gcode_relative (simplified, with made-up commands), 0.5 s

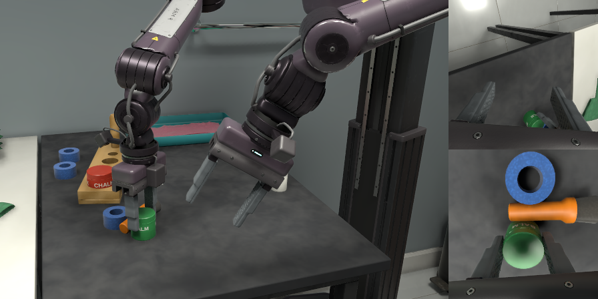R 580 -77 38, 0 0 -100, -91 -42 0, 47. L 589 158 161, 39 -30 -87, 70 -52 49, 70. Base. Camera 999 654 487, -61 -71 -35, -77 64 2

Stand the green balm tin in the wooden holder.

T1 G91 G1 X-7.5 Y-26.1 Z61.6 A-0.2 B-0.1 C-1.5 S40.6
